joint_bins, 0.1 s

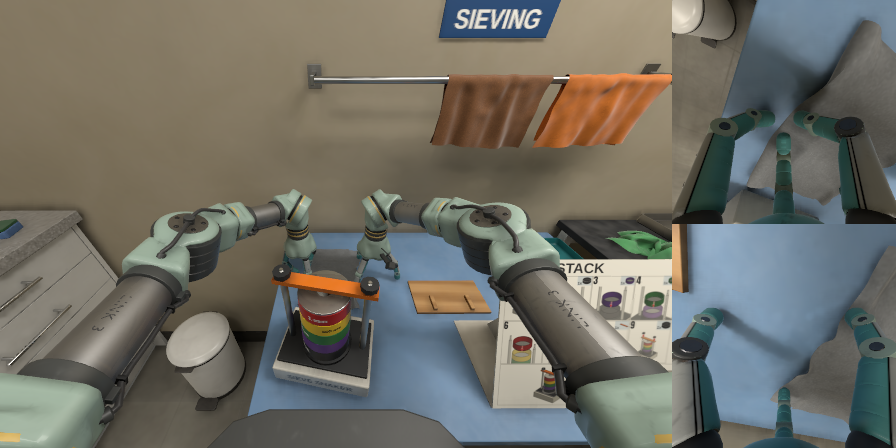R joints 90 9 -116 50 -97 83 113, 636 -107 816, 0 0 -100, 16 99 0, 142, tips 0 -81 147, 70 40 147, -70 41 147. L joints 87 8 -110 45 -103 86 -21, 645 104 813, 1 -1 -100, 85 -53 1, 24, tips 0 21 145, 18 -10 145, -15 -9 145. Torso joints 334. Base. Head 0 36. Camera 114 0 1385, 81 0 -59, 0 -100 0

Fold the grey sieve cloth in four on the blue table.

127 127 128 127 128 128 128 255 128 128 128 128 128 128 128 128 128 128 128 128 128 128 128 128 52 128 128 128 128 128 128 128 128 128 128 128 128 128 128 128
